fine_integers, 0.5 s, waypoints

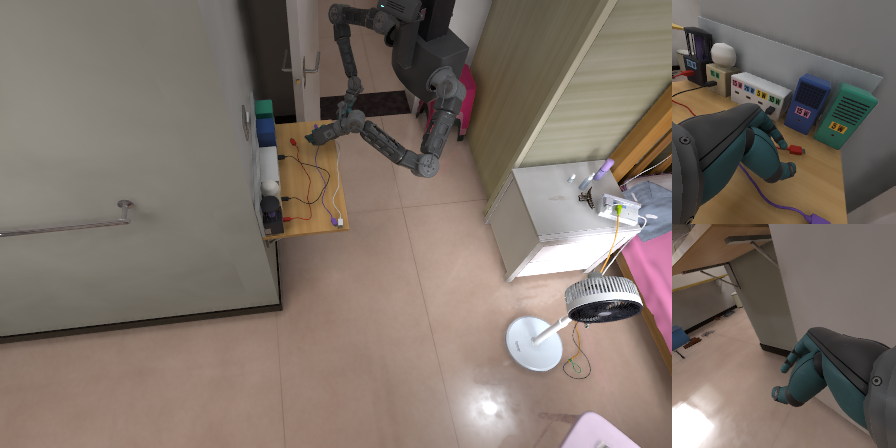R 300 -121 546, 6 74 -67, 100 -8 0, 14, tips 15 27 124, 15 68 126, 6 43 74, -10 40 66. L 617 79 869, 21 -72 -66, -96 -27 -1, 13, tips 15 -27 124, 15 -67 125, 6 -43 74, -10 -41 66. Base. Camera 1180 1245 2357, -26 -43 -87, -87 49 1
30038,-12119,54571,-18047,-16599,-8016,1392,1537,2657,12432,1519,6753,12560,636,4345,7414,-979,4007,6572,61677,7857,86903,19807,-15077,8981,1320,1543,-2684,12403,1530,-6686,12535,585,-4323,7415,-1008,-4051,6601,0,0,0

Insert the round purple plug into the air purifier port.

30053,-12142,54578,-18051,-16599,-8017,1411,1578,2604,12434,1465,6776,12553,620,4355,7405,-981,4041,6569,54764,5185,85982,13801,-19460,6194,1337,1558,-2644,12411,1517,-6616,12527,571,-4333,7436,-1007,-4051,6610,17,15,0
